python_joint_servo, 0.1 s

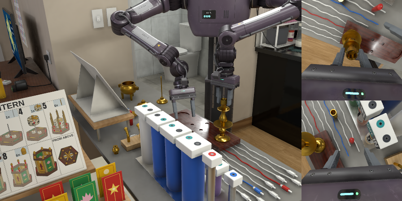R joints 70 43 -113 113 -35 -39 -69, 413 -85 153, 37 21 -91, 50 -87 0, 68. L joints 88 26 -113 112 -69 -10 -29, 368 77 217, -1 0 -100, -38 -93 0, 38. Torso joints 884. Base. Camera 1552 199 733, -86 -33 -39, -34 94 -5
right.servo_j([1.219, 0.748, -1.965, 1.966, -0.603, -0.689, -1.205])
right.gripper.move(0.068)
left.servo_j([1.537, 0.462, -1.965, 1.948, -1.197, -0.175, -0.502])
left.gripper.move(0.038)
torso.move(0.884)
base.move(0.000, 0.000, 0.000)

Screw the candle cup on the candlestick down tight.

right.servo_j([1.233, 0.757, -1.952, 1.988, -0.636, -0.689, -1.181])
left.servo_j([1.526, 0.475, -1.924, 1.961, -1.237, -0.180, -0.033])
torso.move(0.875)
